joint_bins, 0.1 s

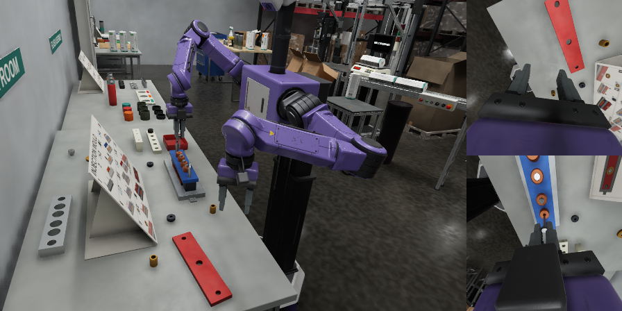R joints 133 20 52 110 -35 -72 -3, 427 -52 169, 0 0 -100, 100 0 0, 12. L joints 150 98 41 112 -47 -128 -56, 401 469 179, 0 0 -100, 88 -48 0, 54. Torso joints 780. Base. Camera 677 1049 635, -37 -82 -44, -93 37 8

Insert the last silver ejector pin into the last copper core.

128 128 128 128 128 129 128 0 128 128 128 128 128 128 128 146 128 128 128 128
